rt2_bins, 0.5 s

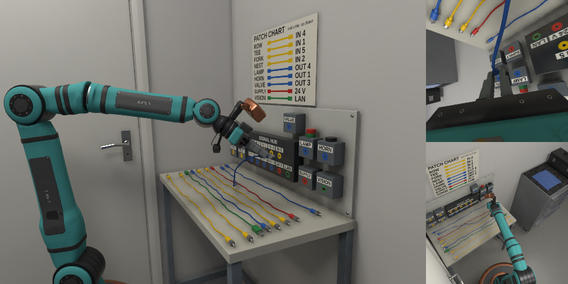R 627 -305 198, 67 -46 -59, 57 82 1, 13. Camera 63 -1054 406, 45 88 -18, 89 -46 -3

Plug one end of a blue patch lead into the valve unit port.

0 176 160 184 129 132 196 255
